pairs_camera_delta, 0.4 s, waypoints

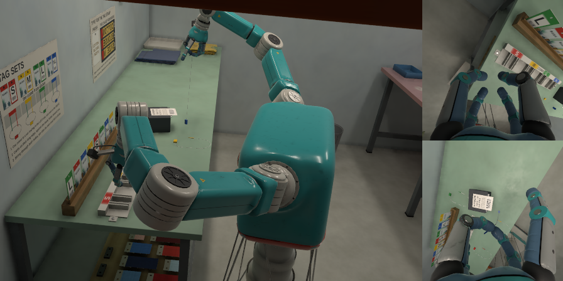R -85 -367 1672, -35 78 52, 84 51 -20, 0, tips 0 -6 111, 75 0 122, 0 6 111, -75 0 122. L -234 100 1050, -23 74 64, -92 -38 11, 30, tips 0 22 123, 21 0 123, 0 -21 123, -21 0 123. Base. Camera 788, 8 -88 -46

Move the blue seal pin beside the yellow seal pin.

R: position x=+9 y=-38 z=+75 rotation rx=+3.3 ry=-9.1 rz=-3.1 thumb thumb_x=+0 thumb_y=+5 thumb_z=-3 index index_x=+0 index_y=+0 index_z=+0 middle middle_x=+0 middle_y=-8 middle_z=-6 ring ring_x=+0 ring_y=+0 ring_z=+0 | L: position x=+0 y=+0 z=+0 grip=+1 thumb thumb_x=+0 thumb_y=+1 thumb_z=+0 index index_x=+0 index_y=+0 index_z=+0 middle middle_x=+0 middle_y=+0 middle_z=+0 ring ring_x=+0 ring_y=+0 ring_z=+0
